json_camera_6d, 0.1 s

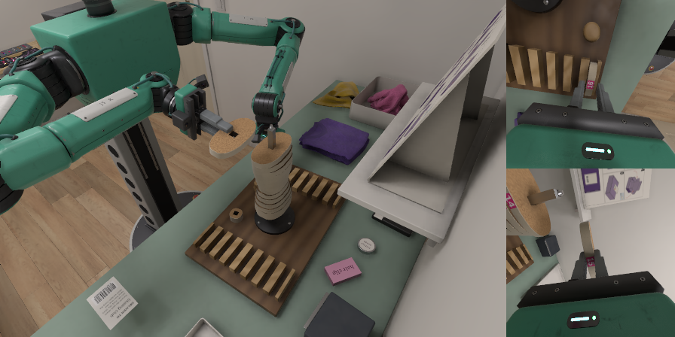R -57 -78 610, 81 48 -32, 8 -65 -76, 15. L 55 -44 1031, 7 73 68, -82 -35 46, 24. Base. Camera 776, -7 -72 -69
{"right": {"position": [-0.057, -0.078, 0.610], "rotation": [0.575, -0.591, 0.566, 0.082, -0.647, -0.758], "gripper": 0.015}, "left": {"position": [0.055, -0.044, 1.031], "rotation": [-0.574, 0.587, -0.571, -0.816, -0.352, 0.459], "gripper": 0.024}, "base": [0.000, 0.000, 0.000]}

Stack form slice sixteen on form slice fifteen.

{"right": {"position": [-0.022, -0.106, 0.630], "rotation": [0.576, -0.589, 0.567, 0.000, -0.694, -0.720], "gripper": 0.008}, "left": {"position": [0.056, -0.044, 1.031], "rotation": [-0.574, 0.586, -0.572, -0.816, -0.352, 0.459], "gripper": 0.024}, "base": [0.000, 0.000, 0.000]}
